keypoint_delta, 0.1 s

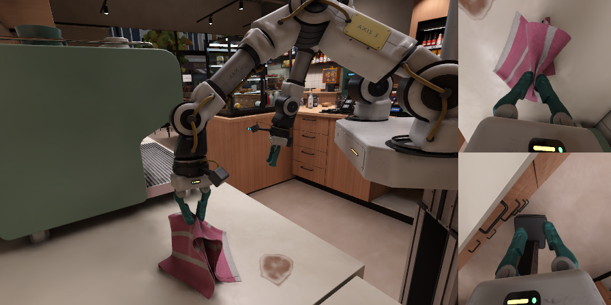R 136 266 795, -25 97 -1, -6 0 100, 26. L -82 253 427, -1 99 -12, -88 -6 -46, 4. Camera 364, -1 28 96, 100 5 0

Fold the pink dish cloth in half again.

R500500500 L478469496485498495493501499
